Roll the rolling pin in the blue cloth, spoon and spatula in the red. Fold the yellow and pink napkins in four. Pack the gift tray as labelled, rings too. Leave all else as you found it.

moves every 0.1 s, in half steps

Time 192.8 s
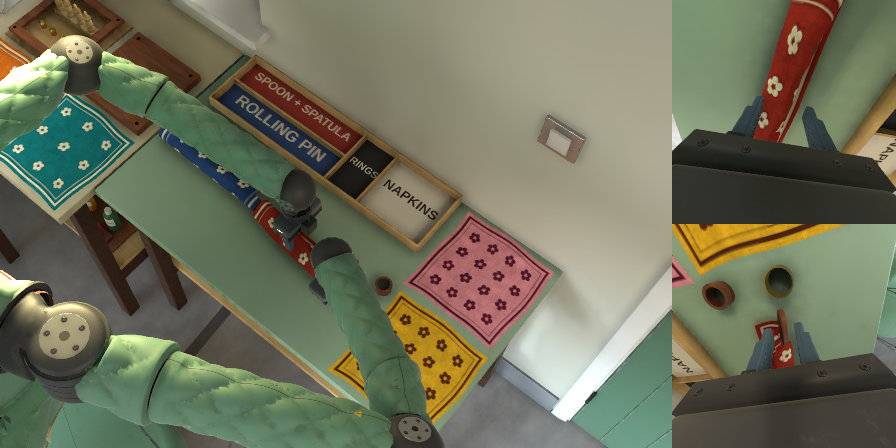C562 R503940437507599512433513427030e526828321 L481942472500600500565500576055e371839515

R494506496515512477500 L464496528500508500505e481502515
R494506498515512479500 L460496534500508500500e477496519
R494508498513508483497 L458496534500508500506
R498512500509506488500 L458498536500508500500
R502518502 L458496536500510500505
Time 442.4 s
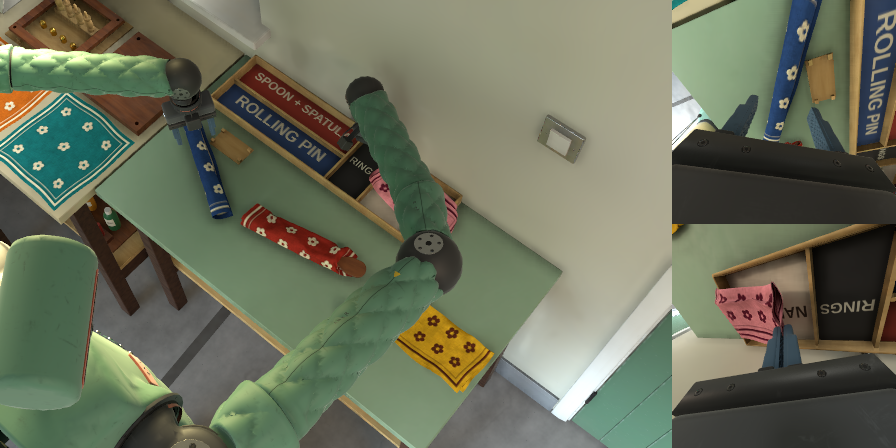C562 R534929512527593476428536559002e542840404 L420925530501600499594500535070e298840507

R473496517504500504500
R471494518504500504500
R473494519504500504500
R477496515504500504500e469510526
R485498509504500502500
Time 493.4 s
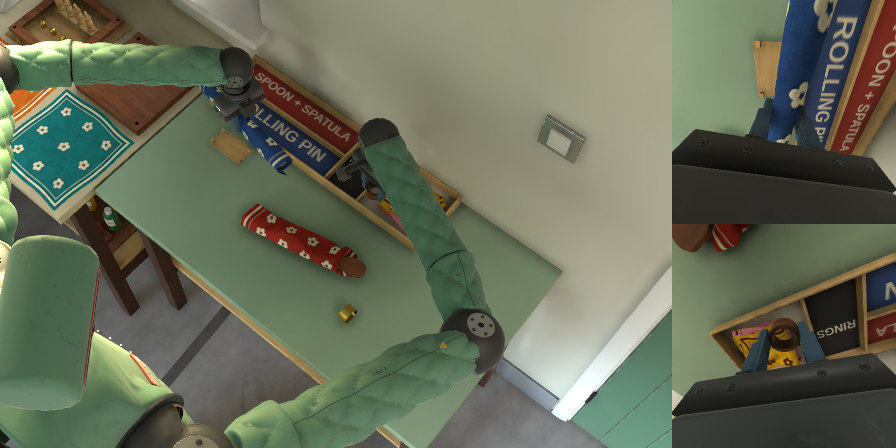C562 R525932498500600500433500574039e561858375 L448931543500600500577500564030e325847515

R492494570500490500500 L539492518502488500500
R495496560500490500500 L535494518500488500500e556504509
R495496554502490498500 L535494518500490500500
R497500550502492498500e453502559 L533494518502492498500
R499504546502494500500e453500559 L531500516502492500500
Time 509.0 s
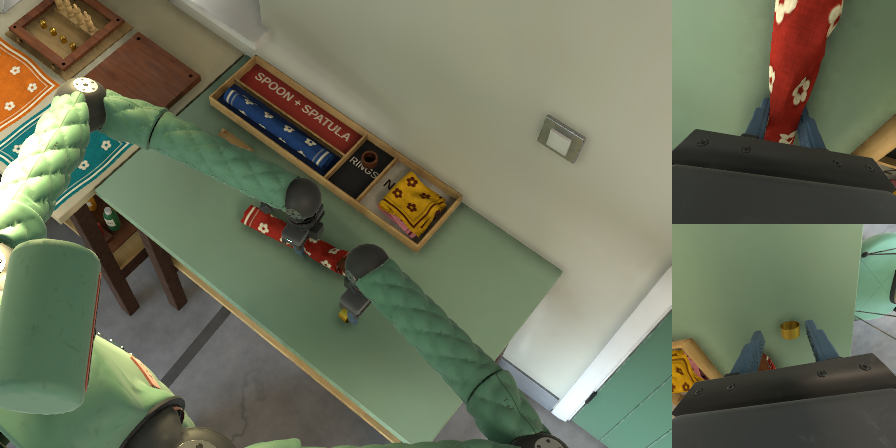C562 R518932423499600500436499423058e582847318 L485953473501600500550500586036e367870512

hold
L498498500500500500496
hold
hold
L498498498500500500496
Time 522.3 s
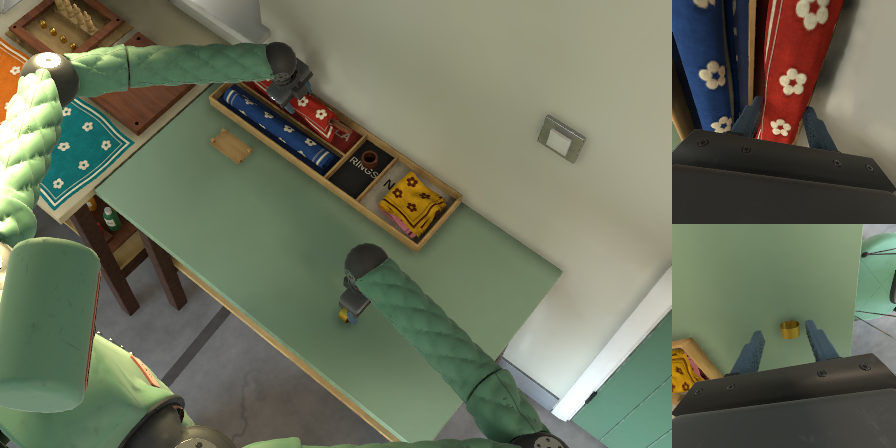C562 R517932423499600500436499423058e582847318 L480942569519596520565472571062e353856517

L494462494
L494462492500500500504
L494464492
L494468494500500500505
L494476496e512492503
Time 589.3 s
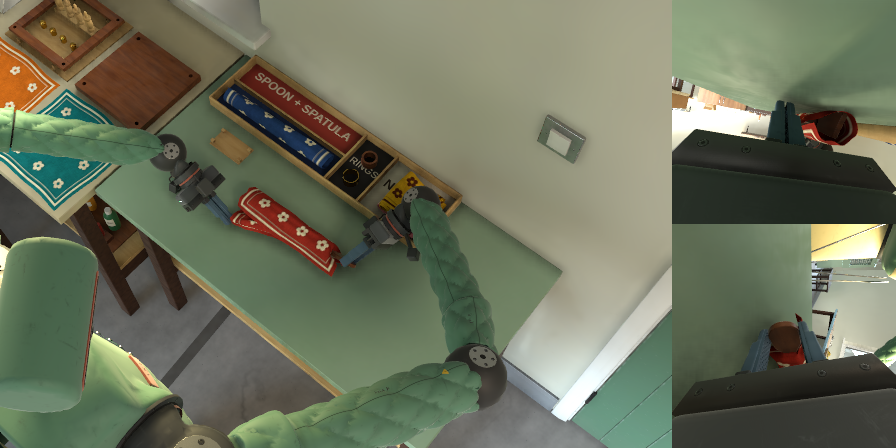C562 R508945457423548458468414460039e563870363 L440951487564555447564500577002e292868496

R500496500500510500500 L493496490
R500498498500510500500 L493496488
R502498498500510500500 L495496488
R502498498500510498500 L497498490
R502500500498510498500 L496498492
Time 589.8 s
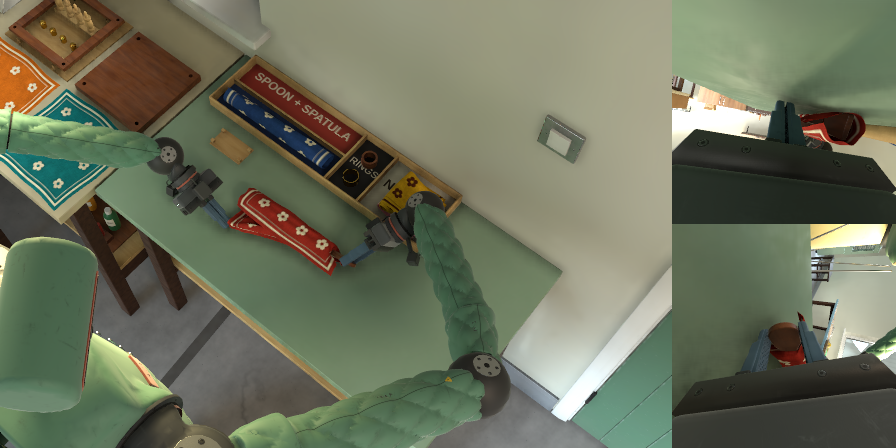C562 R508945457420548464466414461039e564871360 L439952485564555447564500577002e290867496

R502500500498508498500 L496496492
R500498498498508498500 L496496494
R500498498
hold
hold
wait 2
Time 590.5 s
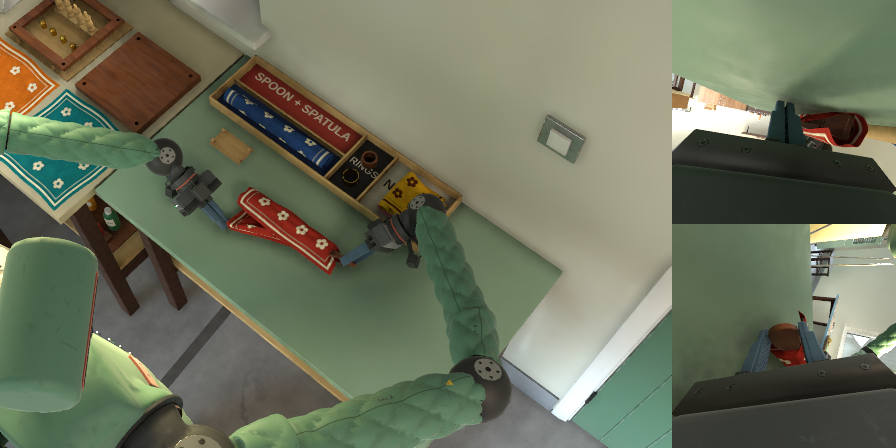C562 R508946457418547467465414463040e565871358 L438951484564555447564500577002e290867496

hold
hold
R500498498498500496500
R502498498498498496500 L500496500
R502498498498498496500 Le514502507
R500498498500498498500 L500498500502500500510
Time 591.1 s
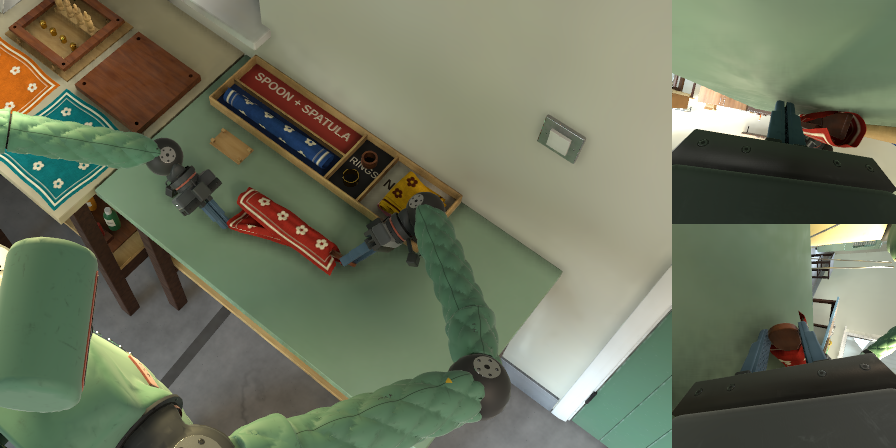C562 R508946457420548465466414462040e564871359 L439951484564555447564500577002e290867496

R500498498500496498500 L500498498502500500507
L498496496500500500512
R500496496498498498500 L496496498
L494496498
R500498498 L490494501506500500500
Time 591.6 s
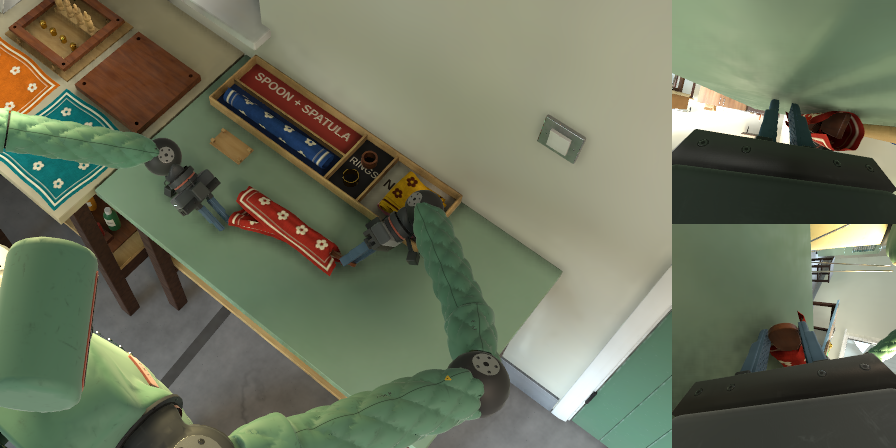C562 R508946457421548463466414462040e564871360 L438951484564556447564499577015e290866496

L484492507510500501500
L481490509512500501500
L482486507514500501500
L488484499518498499500
L495484490522498499497
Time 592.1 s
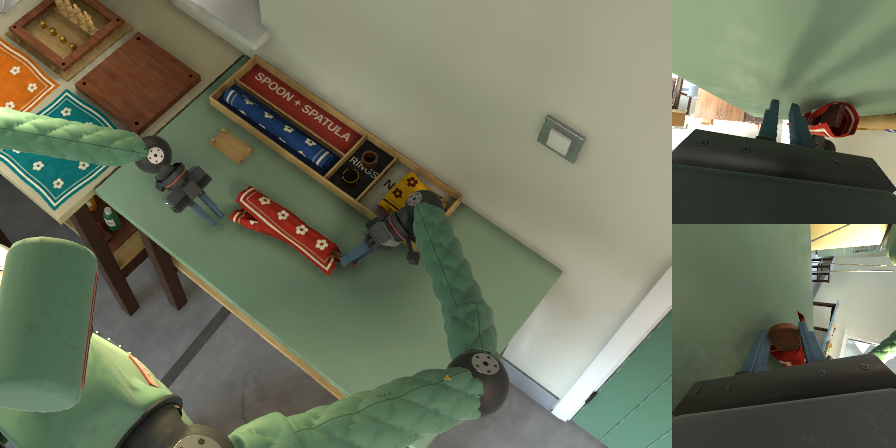C562 R508946457421548463466414462040e564871361 L433949486565563456563488577015e285861495

L501482484526498497500
L503480482528496496500
L503482480526496495500
L507480476526496495500
L509486476526496495500
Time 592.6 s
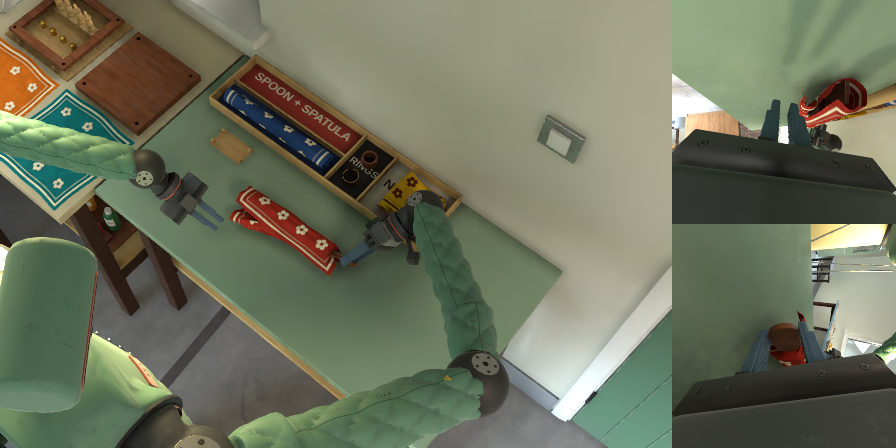C562 R508946457421548463466414462040e564871361 L435944481568569475560467573012e282855495

L515488479528496496500
L523494479526496493503
L531498478529494492500e515554491
L541498476529492492500e519574485
L549498475531490492500
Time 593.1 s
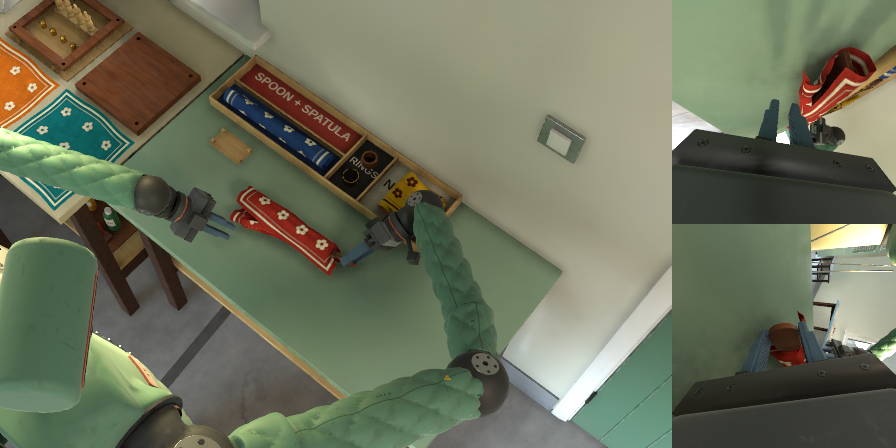C562 R508946457421548463466414462040e564871361 L443944476573568497553445565015e283865492

L553498477529490492495
L551498477529490492500
L539498482527490491500
L527498485522492493500
L512498493512496497500
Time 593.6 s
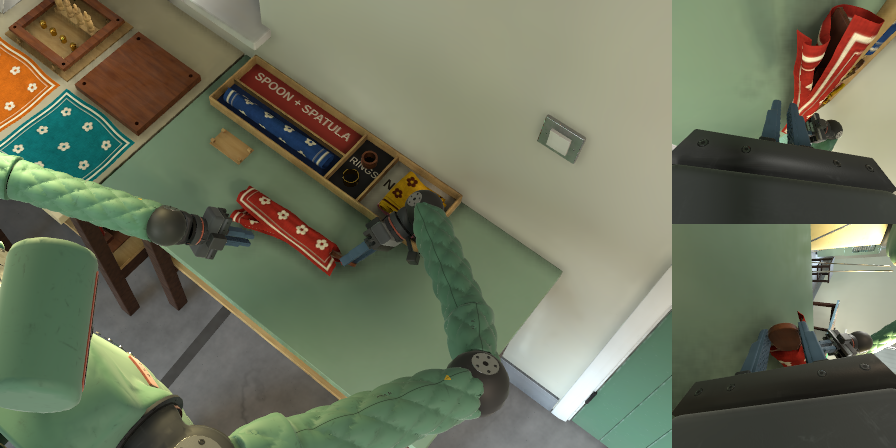C562 R508946457421548463466414462040e564871361 L454944472577561518544429554010e290885487

L504498496506498498500
hold
L500496498500500500500
L500496498
hold
hold
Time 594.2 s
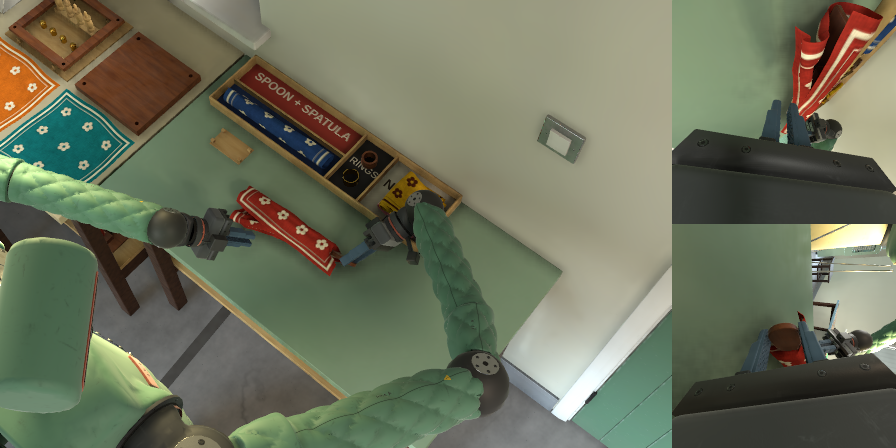C562 R508946457421548463466414462040e564871361 L454944472577561519544428554010e290887486

hold
hold
L500498496
L500500496
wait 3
L502498494494496500508
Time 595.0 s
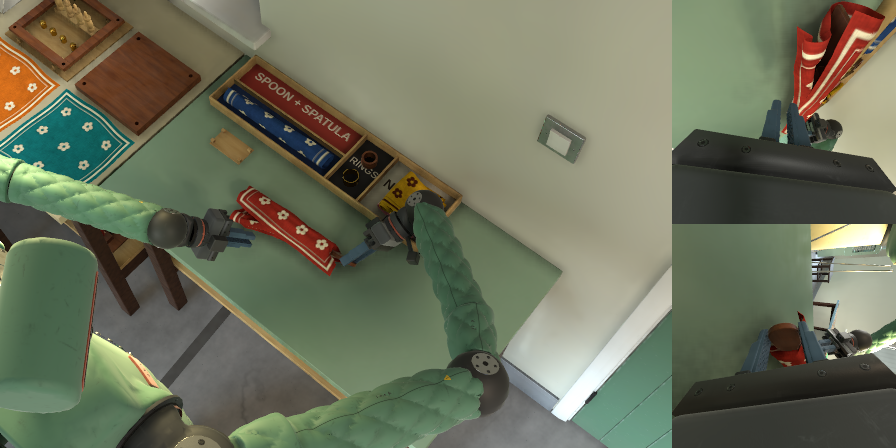C562 R508946457421548463466414462040e564871361 L454944471577561519544428554010e290887486

L507498488486492501515
L515496483482490501500
L519496481482490501519
L523496475480488499500
L526498471478486499508
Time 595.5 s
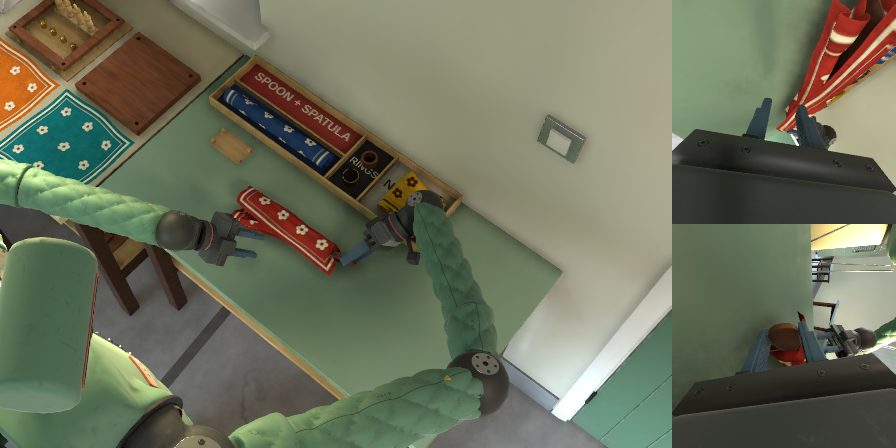C562 R508946457421548463466414462040e564871361 L459944467575564515537439570042e295892485

L528498469476486501500
L528498471476488501508
L525496473478488499500
L523498477478486499506
L521498477478482497500
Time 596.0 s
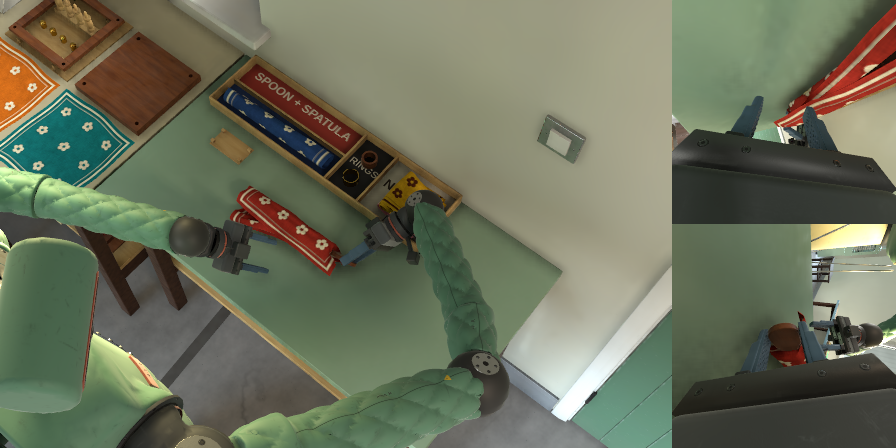C562 R508946457421548463466414462040e564871361 L466944460574566511526457586056e302901483

L521500481478478495506e525540479
L521504481478476495500e524546473
L521506483478474493506e522552465
L521508483478472493500
L521508483478474493506
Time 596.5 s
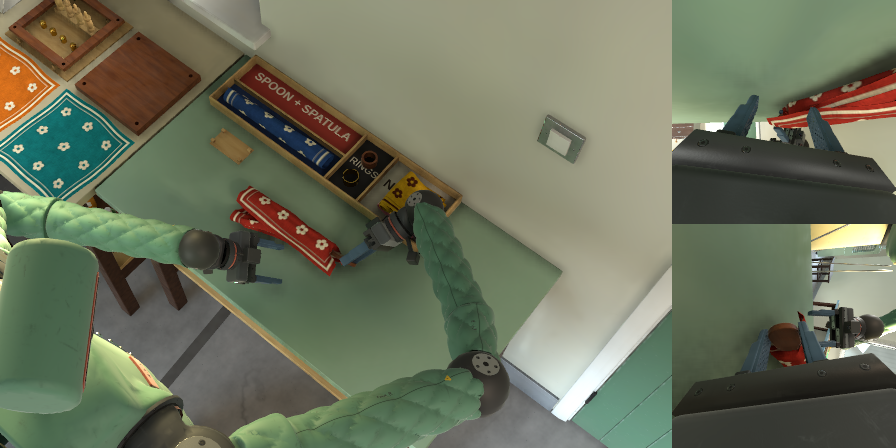C562 R508946457421548463466414462040e564871361 L472946456575564515502476597074e307914473

L519510483480474493500
L517510485480474493506
L515508487480476493500
L513506489482476493506
L508504492484480495500
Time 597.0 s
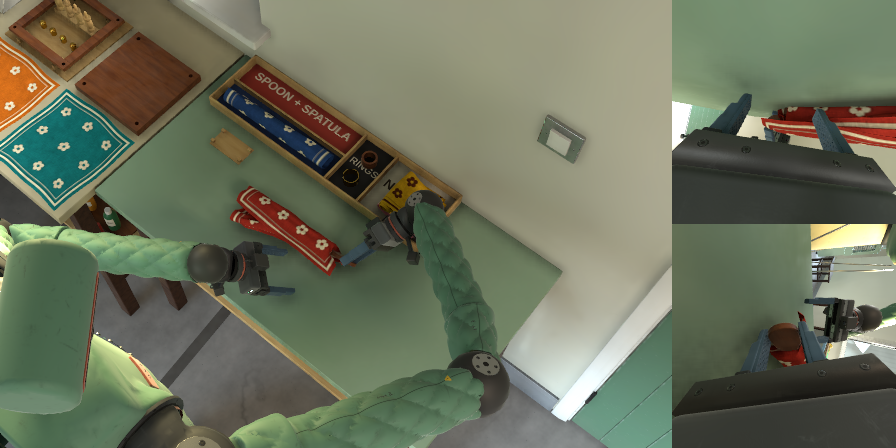C562 R508946457421548463466414462040e564871361 L476949453575563520478495597086e310927459

L504502494486484495500
L502500496492490498500
hold
hold
hold
hold
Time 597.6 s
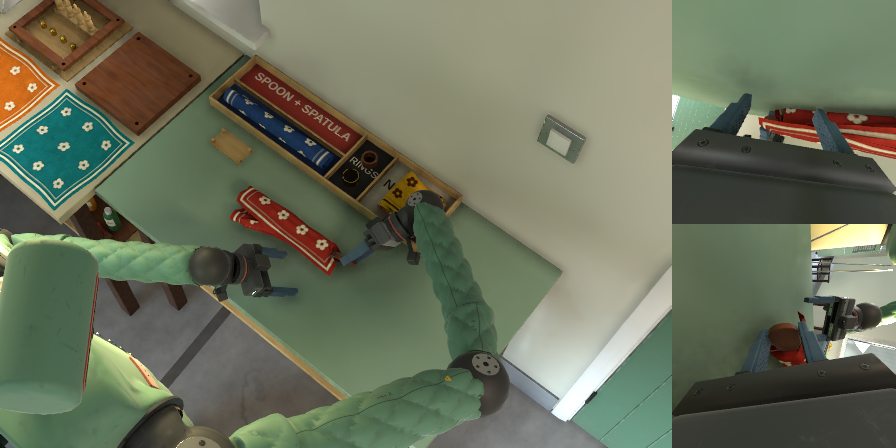C562 R508946457421548463466414462040e564871361 L476950453575563522472500596086e311931455

L494494500500506500495
L488488501500514502489
L478482507500518502500
L469480508500520502489
L461476512500522504500
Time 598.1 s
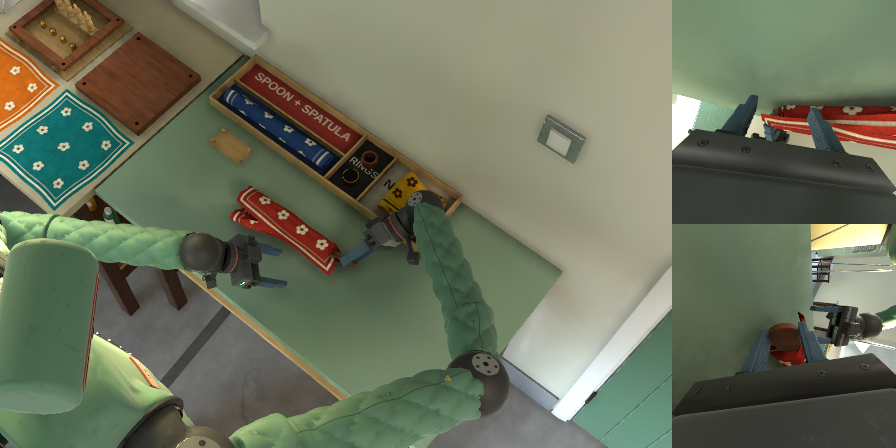C562 R508946457421548463466414462040e564871361 L471946455576564511486500599070e306922464

L455474516500524504495
L455474518500526502500
L455476520500526502495
L457482522500526504500
L461488522500524504500
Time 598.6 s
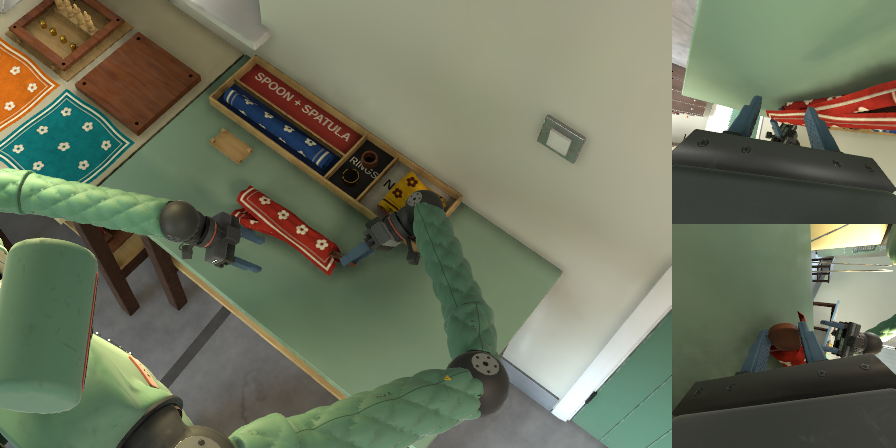C562 R508946457421548463466414462040e564871361 L459941461575566493510499600060e294898480

L462494528500524502500
L462500532500524500495
L460504540500524500500
L460506544500522500500
L459508550500522500500
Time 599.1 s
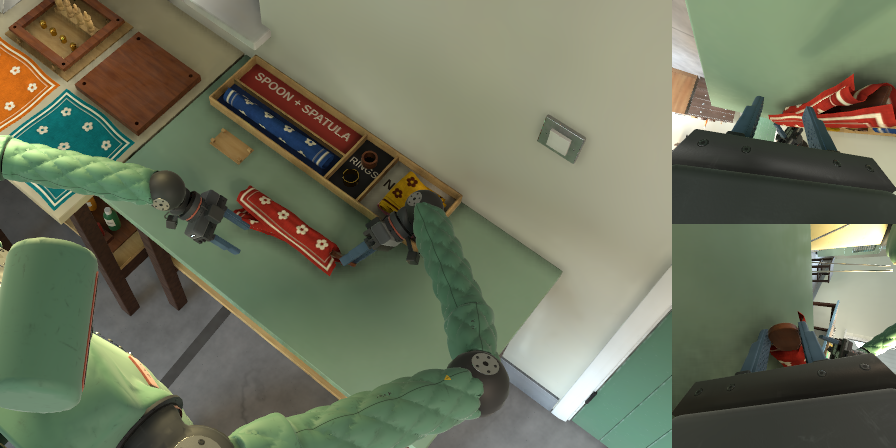C562 R508946457421548463466414462040e564871361 L448942471571566478531499595055e287878489

L459510550500524502496
L461510550500524500500
L463510546500524500497
L463510546500522500500
L468510544500522500500
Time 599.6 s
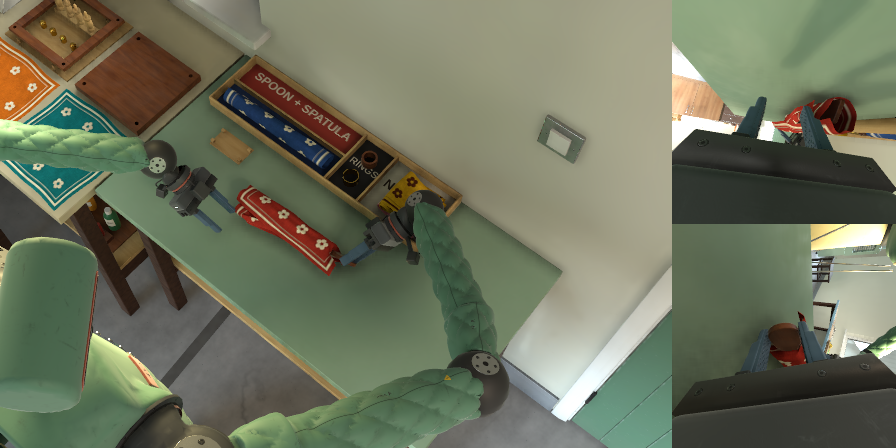C562 R508946457421548463466414462040e564871361 L437946485565566463550500586048e283869490

L472510539500520500500
L476508531500520500496
L485504521500518500500
L491500512502514500500
L496500504502508502500
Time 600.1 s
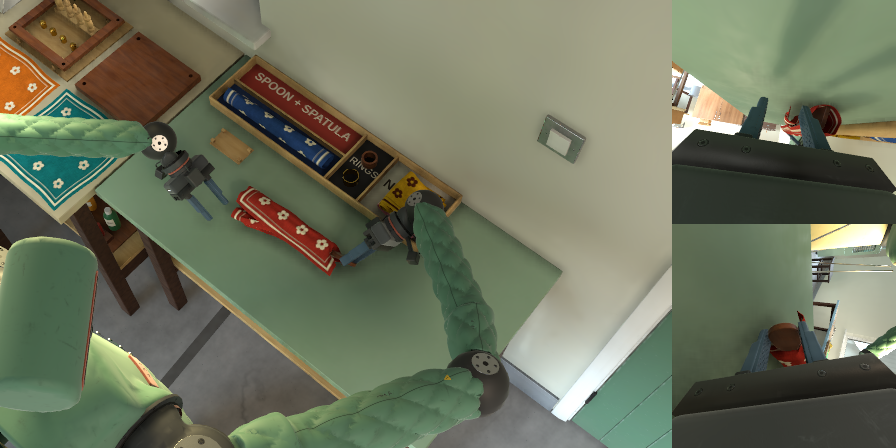C562 R508946457421548463466414462040e564871361 L433948492558566453564499577044e284870491

L498498500
L498498498500500500500
hold
hold
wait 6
L502498496500500500493
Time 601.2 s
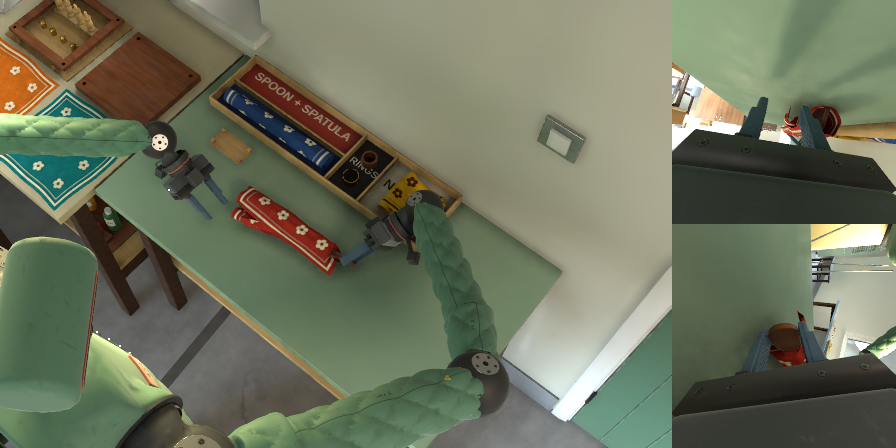C562 R508946457421548463466414462040e564871361 L433948493558566453564500577044e284870491

L510502493498494498500e514510505
L521506489498488498486
L529508486498488496500
L533508482498488496500
L531506480
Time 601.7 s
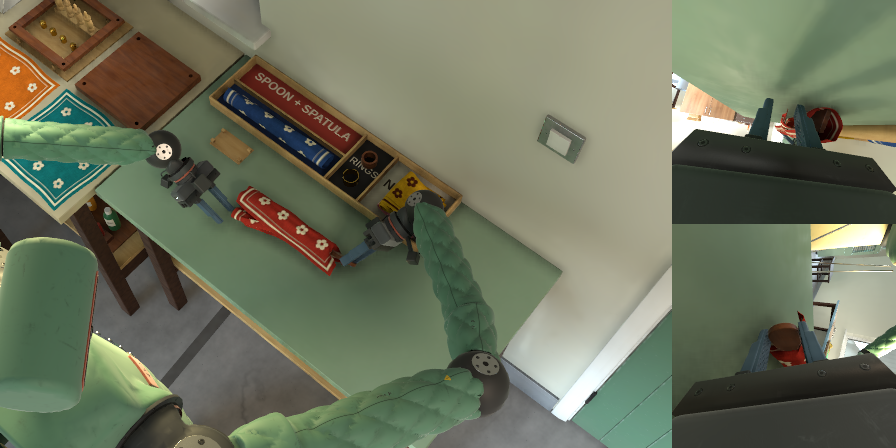C562 R508946457421548463466414462040e564871361 L439950490563564456557500582030e286873491

L525500481500496500500
L523498483
L521498483500500500497
L515498487
L511496491500500500490
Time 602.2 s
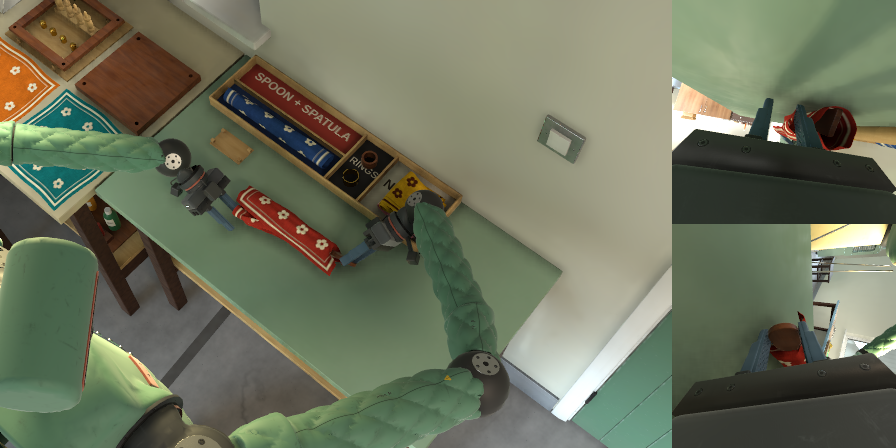C562 R508946457421548463466414462040e564871361 L444951486564564457556500583028e290877492

L506496494
L504496498
L502496500502500500492
hold
L500496498500500500500
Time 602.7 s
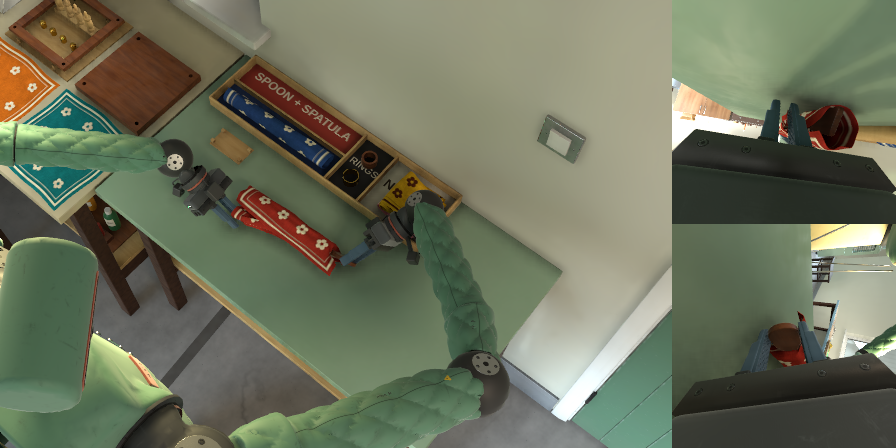C562 R508946457421548463466414462040e564871361 L445951486564564458556500583012e291877492

L500496498500500500488
L500498498
hold
hold
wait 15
L498496494
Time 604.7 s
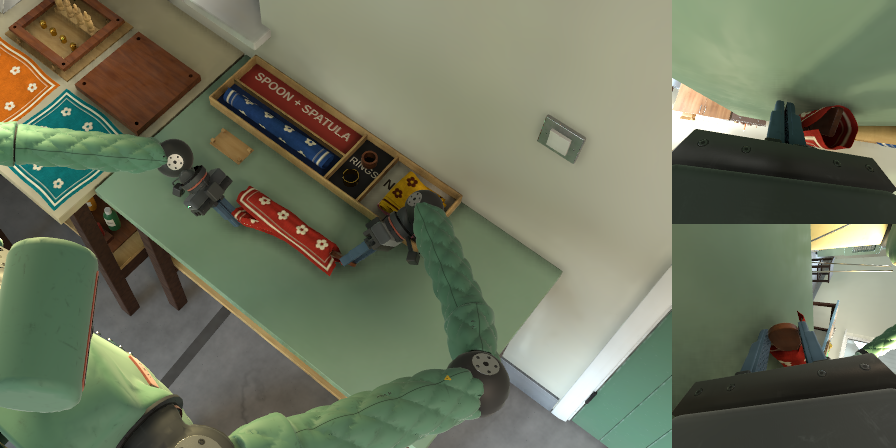C562 R508946457421548463466414462040e564871361 L445951486564564457556500583002e291877492

L494496492
L491498487
L489498483
L489498483
L489498485
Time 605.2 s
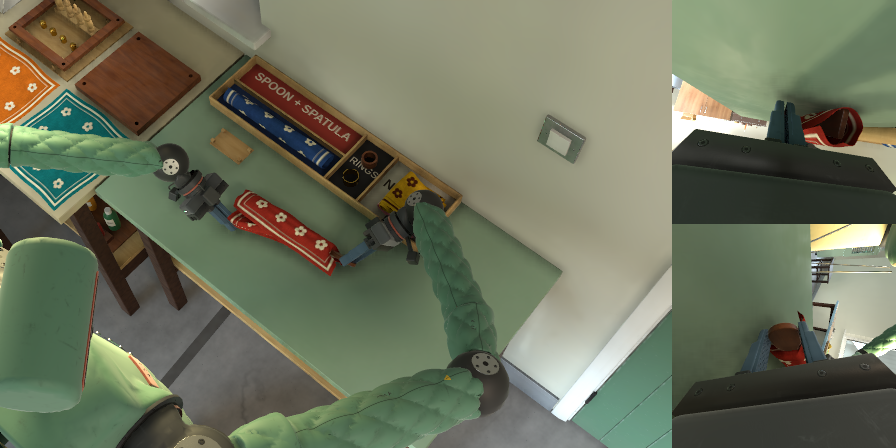C562 R508946457421548462466414461040e564871361 L443951483564564458556500583002e289876491

L489498487
L493498490
R502498498500502498500
L498496496
hold
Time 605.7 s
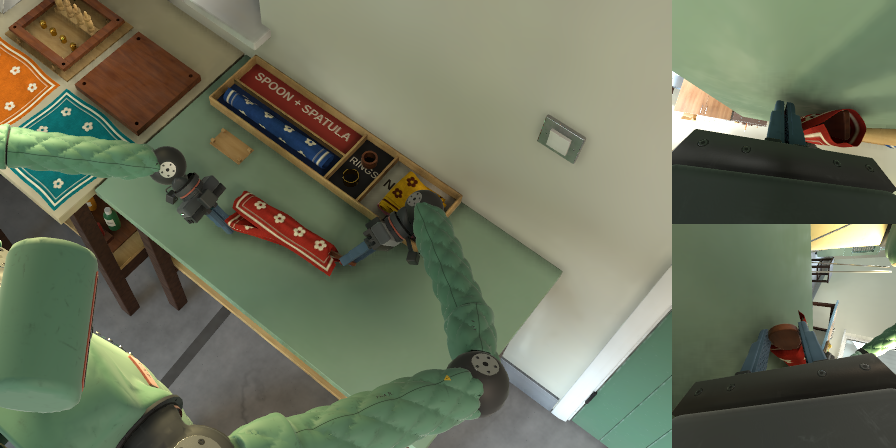C562 R508946457421548463466414461040e564871361 L442951481564564458556500583002e288876490

hold
hold
hold
hold
hold
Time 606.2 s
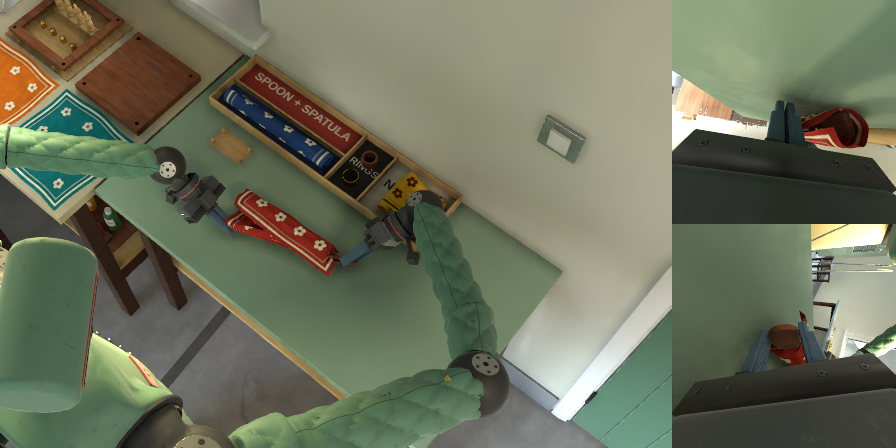C562 R508946457421548463466414462040e564871360 L442951481564564457556500583002e287876490

hold
hold
hold
hold
hold
